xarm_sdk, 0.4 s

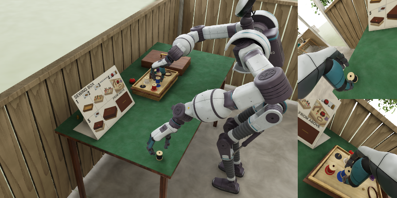R 634 133 112, 0 0 -100, 100 0 0, 24, tips 21 33 154, 29 80 154, 6 75 154. L 344 723 78, 0 0 -100, -64 -77 0, 57, tips 21 -19 153, 30 -97 155, 6 -97 155. Base. Camera -83 1699 1158, 37 -73 -58, -89 -45 1
right.set_servo_cartesian([633.8, 133.5, 111.7, 179.8, 0.3, 90.0])
right.set_gripper_position(173)
right.move_thumb(20.7, 33.0, 153.6)
right.move_index(29.2, 79.7, 154.3)
right.move_middle(5.5, 75.3, 154.3)
left.set_servo_cartesian([343.9, 722.6, 78.0, -180.0, -0.1, -39.7])
left.set_gripper_position(410)
left.move_thumb(20.9, -19.2, 153.4)
left.move_index(30.0, -97.0, 154.6)
left.move_middle(5.7, -97.1, 154.8)
base.move(0.0, 0.0, 0.0)

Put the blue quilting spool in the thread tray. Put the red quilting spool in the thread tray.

right.set_servo_cartesian([634.0, 134.0, 104.8, 179.8, 0.2, 90.0])
right.set_gripper_position(67)
right.move_thumb(21.1, 41.2, 152.1)
right.move_index(28.9, 74.0, 152.7)
right.move_middle(5.9, 72.8, 153.3)
left.set_servo_cartesian([342.6, 722.8, 67.3, -180.0, -0.1, -39.7])
left.set_gripper_position(413)
left.move_thumb(21.0, -18.9, 153.4)
left.move_index(30.0, -97.2, 154.7)
left.move_middle(5.7, -97.3, 154.8)
base.move(-0.2, 0.1, 0.0)
